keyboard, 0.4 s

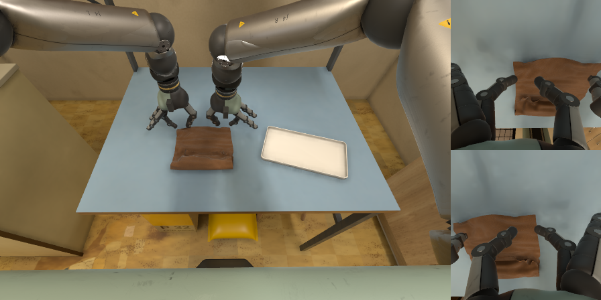R -2 522 479, -3 99 14, 100 3 1, 29, tips 0 -24 145, 23 103 129, 0 22 146, -23 103 129. L -152 523 472, 4 100 -6, 100 -4 1, 28, tips 0 24 145, 23 -103 129, 0 -22 147, -23 -102 130. Base. Camera 572, 0 82 57, 100 0 0

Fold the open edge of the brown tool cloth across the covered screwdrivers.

R> a6 f16 w8 l1 L> d2 f16 w13 q6 j2
